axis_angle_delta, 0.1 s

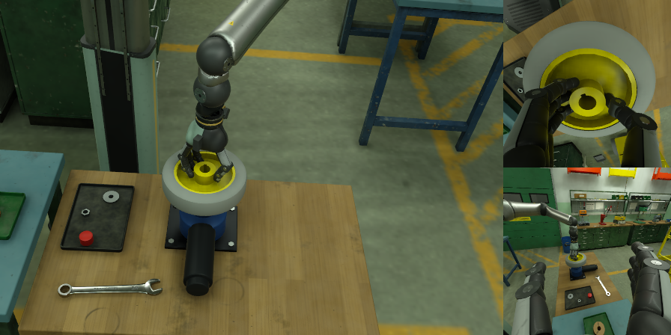R 559 -122 552, 2 100 -7, 100 -1 8, 126, tips 0 -75 145, 23 74 147, 0 74 147, -23 74 147. L 463 450 208, 1 -3 -100, 27 96 -3, 46, tips 0 33 144, 23 -20 146, 0 -31 147, -23 -23 147. Camera 1364 672 1108, -72 -9 -69, -21 97 9

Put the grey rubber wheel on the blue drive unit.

right position: -0.1 -0.1 0.0; rotation: 0.77 -0.63 -0.09 0.1
left position: 0.0 -0.1 0.2; rotation: 0.48 -0.85 -0.20 0.3; gripper: 3.1; thumb: 0.0 -2.8 -1.0; index: 0.0 1.4 -0.5; middle: 0.0 1.7 -0.5; ring: 0.0 1.7 -0.6
